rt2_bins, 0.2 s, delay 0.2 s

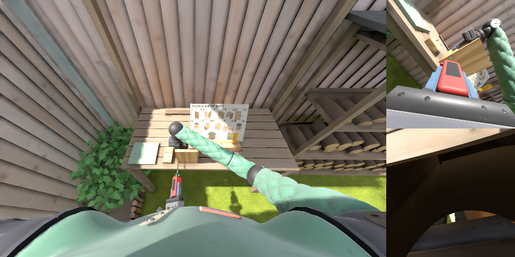R 558 102 850, -12 1 -99, -1 -100 -1, 15. L 339 103 822, 100 1 0, 1 -70 71, 42. Base. Head 0 52. Camera 133 3 1644, 61 0 -79, 0 -100 0

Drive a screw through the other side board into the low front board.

0 128 128 128 128 128 128 254 129 128 128 128 128 128 181 128 128 128 128 128
